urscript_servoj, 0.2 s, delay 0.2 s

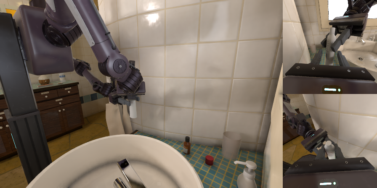R joints 39 127 -108 122 22 48 54, 253 -396 279, 62 64 -46, 72 -70 0, 29. L joints 50 -10 -111 77 15 -1 -132, 254 -399 243, -1 -99 -11, -99 2 -12, 51. Torso joints 764. Camera -176 -854 451, 71 65 -27, 67 -74 -4
servoj([0.6842, 2.2200, -1.8921, 2.1233, 0.3806, 0.8395, 0.9351]) # right
rq_move(188) # right
servoj([0.8785, -0.1815, -1.9346, 1.3394, 0.2659, -0.0157, -2.3090]) # left
rq_move(138) # left
set_torso([0.764])

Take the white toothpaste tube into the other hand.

rq_move(255) # right
servoj([0.8739, -0.2019, -1.9334, 1.3142, 0.2620, -0.0151, -2.3088]) # left
